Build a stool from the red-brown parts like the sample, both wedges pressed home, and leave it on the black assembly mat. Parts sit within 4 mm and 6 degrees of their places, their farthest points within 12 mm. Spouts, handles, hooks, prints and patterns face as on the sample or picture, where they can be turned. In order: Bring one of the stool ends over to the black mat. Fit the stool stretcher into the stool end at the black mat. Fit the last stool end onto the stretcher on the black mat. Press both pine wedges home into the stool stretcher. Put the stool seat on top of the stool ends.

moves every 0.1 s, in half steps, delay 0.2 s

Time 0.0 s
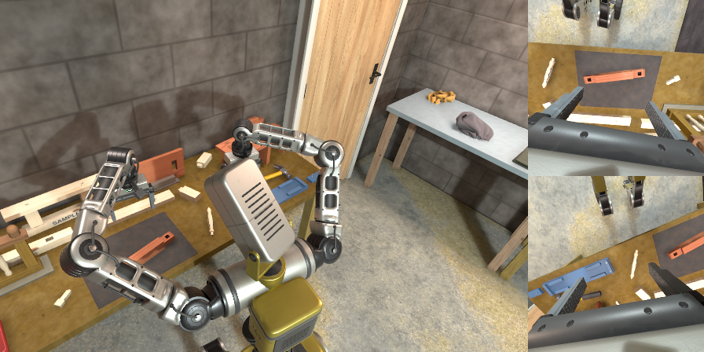C540 R496696477500600500414500448110e567654471 L414702437500600500415500448110e414663366

hold
R500494500 L500494500
R500480500e500482500 L500480500e500482500
R500464500e500464500 L500464500e500464500
R500452500e500454500 L500452500e500454500
R500450500e499454498 L500450500e501454502
R500454500e499456498 L500454500e501456502
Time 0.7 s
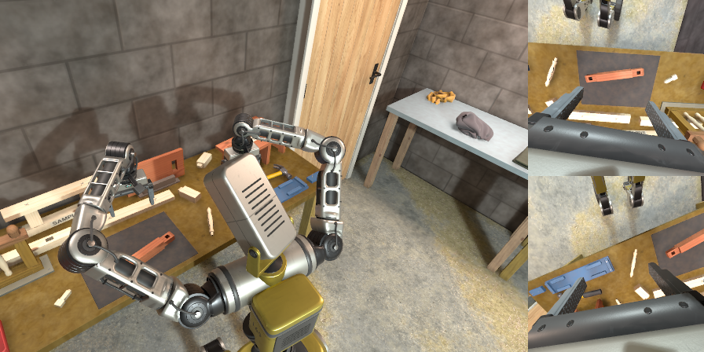C540 R496691477500600500415500448110e567650470 L414696437500600500415500448110e414659366

R500464500e501460502 L500464500e499460498
R500480500e501470504 L500480500e497470497
hold
hold
hold
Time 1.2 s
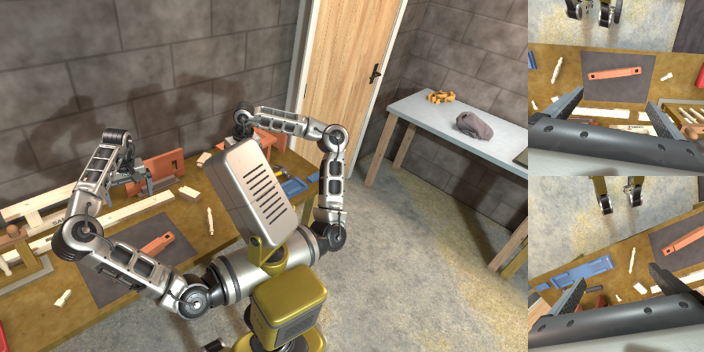C540 R496681477500600500415500448110e567639471 L414687437500600500415500448110e414648366

hold
hold
B499500496
B497500487
B493500474
L503498501 B490500461
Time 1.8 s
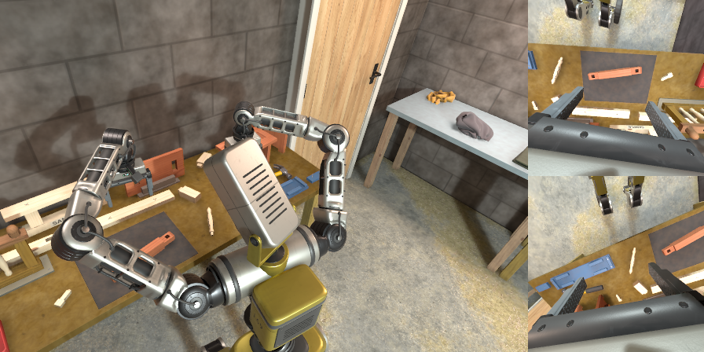C540 R497682477500600500414500449110e568639470 L414687437500600500414500449110e414648367

B487501450
R503500501 L503500501 B485501440
R502500499 B482501432
B481501427
R502498499 B481501425
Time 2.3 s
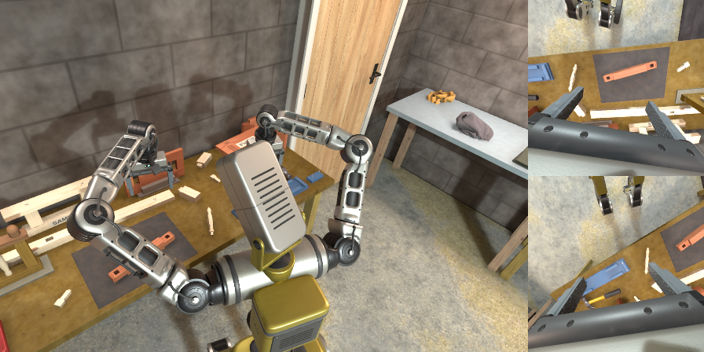C540 R521682474500600500405500467110e589639453 L431687453500600500406500467110e417648384

L500500500 B481502424
B481502425
B482501429
B484501437
B486501445
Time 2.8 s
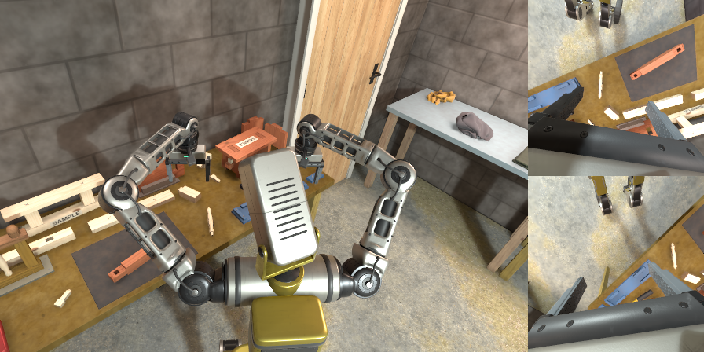C540 R551681462500600500400500495110e611639423 L459687466500600500400500495110e426648405

B488500455
L498500501 B491500467
R498500501 L498500501 B495500480
hold
L496502500
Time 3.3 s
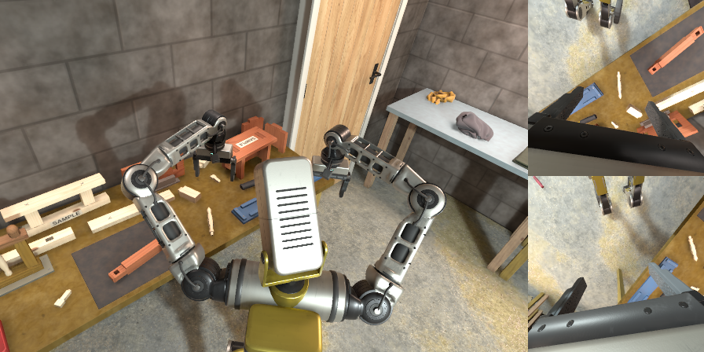C540 R566681452500600500401500510110e619639405 L476687470500600500400500510110e433648415

hold
hold
hold
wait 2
B505500497
B513500493
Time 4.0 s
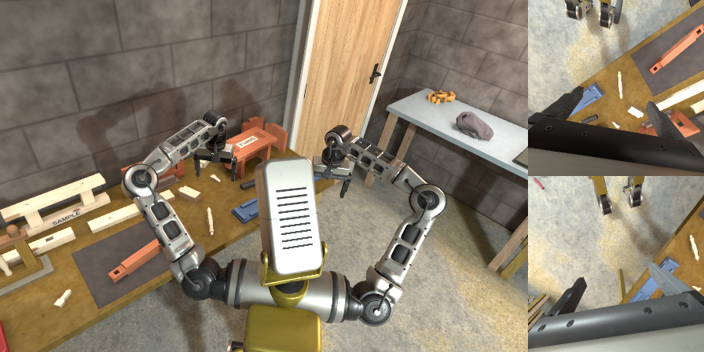C540 R566681453500600500401500510110e618639405 L475687470500600500401500510110e433648414

B522500487
B530500482
B538499478
B546499474
B552498470
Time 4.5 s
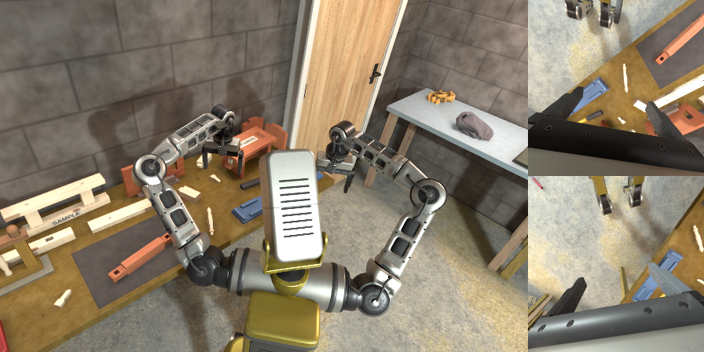C540 R572681463500600500401500515110e622639413 L483687486500600500401500515110e437648432

B557498467
L503500501 B562498465
R502500499 B566498462
B569498460
B570497459
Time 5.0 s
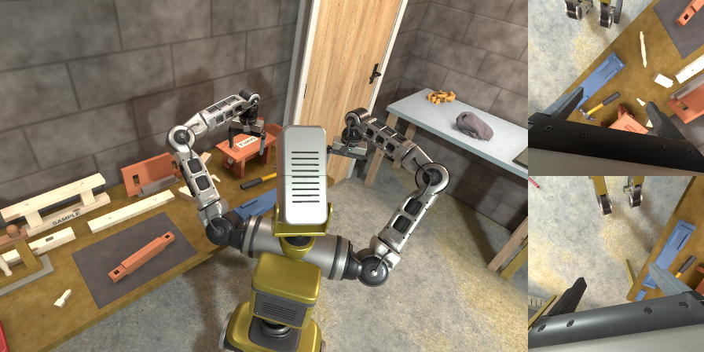C540 R591681489500600500404500528110e634639432 L505687522500600500404500528110e453648475

B570497459
B570497460
B569498461
B566498462
B562498464
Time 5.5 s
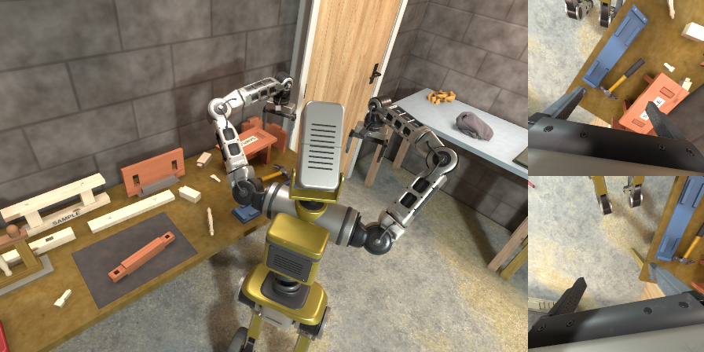C540 R614681513500600500409500541110e647639449 L534687558500600500409500541110e473648514

B557498466
B552498470
B546499474
B538499478
B530500482
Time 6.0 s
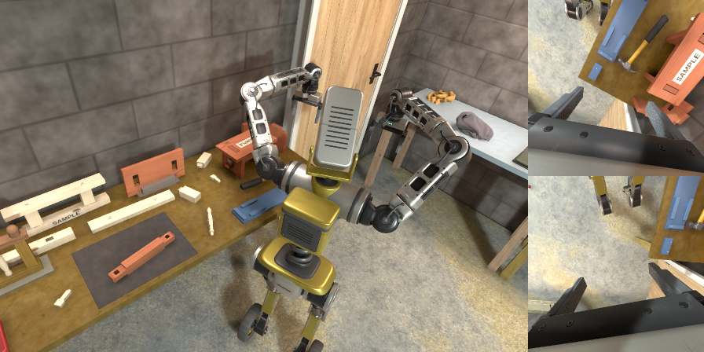C540 R639681533500600500415500552110e664639466 L565687588500600500414500552110e500648553

R497498499 L497498497 B522500487
B514500492
hold
hold
hold
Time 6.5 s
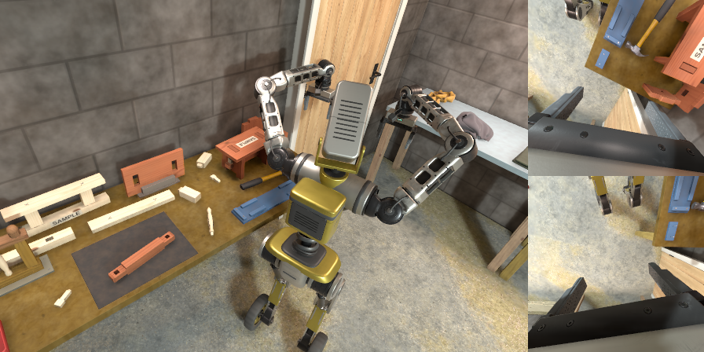C540 R649681540500600500417500556110e672639473 L578687599500600500417500556110e514648569

hold
L501502502
hold
hold
L492504507502490499466
L482510516502478499500
